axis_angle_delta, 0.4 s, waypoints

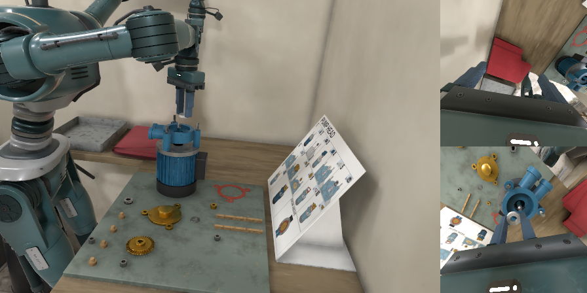R 404 -25 272, 0 -1 -100, -64 77 -1, 27. L 440 373 396, 0 0 -100, 0 -100 0, 110. Base. Camera 394 -969 553, 12 92 -38, 99 -10 8

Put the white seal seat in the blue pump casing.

right position: -1.5 1.1 -1.1; rotation: 0.62 0.78 -0.08 0.3; gripper: 2.4
left position: 0.0 0.0 0.0
base: 0.0 0.0 0.0
